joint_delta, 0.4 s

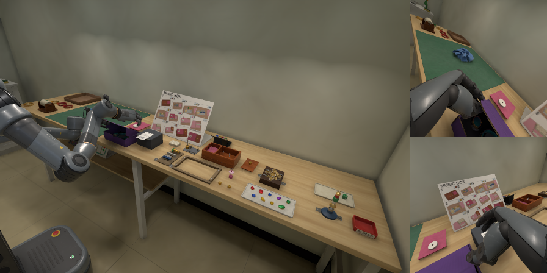R joints 19 40 -35 119 5 -66 106, 615 -119 174, 42 55 -72, 82 -58 4, 60, tips 16 9 124, 27 85 125, 6 85 125, -16 85 121. L joints 15 22 -54 102 -42 -84 165, 572 82 101, 87 -26 -41, -24 -97 11, 0, tips 17 -36 124, 24 -53 125, 6 -52 124, -13 -50 121. Torso joints 676. Base. Camera -16 -1135 670, 72 53 -45, 62 -78 7

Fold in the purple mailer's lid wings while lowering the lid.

R625476420463575424409514t500493500i500506500m500506500r500506500 L500501500500502502501499t501491497i500504499m500501499r500503499 B500500500
